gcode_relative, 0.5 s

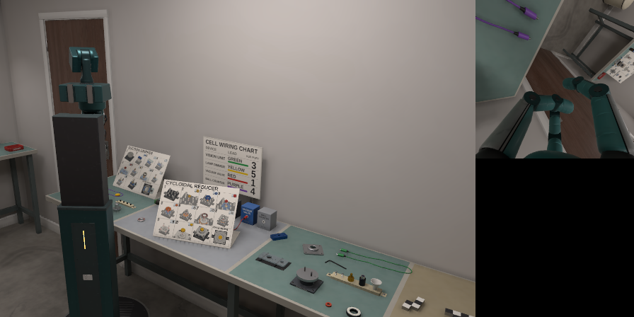R 657 219 1051, 48 49 -73, 40 62 68, 30, tips 0 22 125, 21 12 153, -20 12 153. Base. Camera -1874 -693 1805, 96 -3 -28, -2 -100 3

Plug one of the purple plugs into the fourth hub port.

G91 G1 X0.1 Y0.1 Z-47.4 A0.0 B0.0 C0.0 S29.9
